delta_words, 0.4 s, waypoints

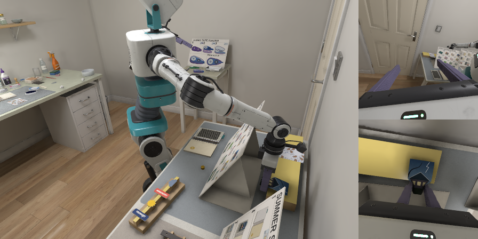R 294 662 638, -4 100 1, -47 -1 -88, 36. L 24 288 1524, 73 36 -59, -47 -37 -80, 128. Base. Camera 704, -3 49 87, 100 6 0

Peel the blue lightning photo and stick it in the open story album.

R up 13 close 3 L right 0 B500500500
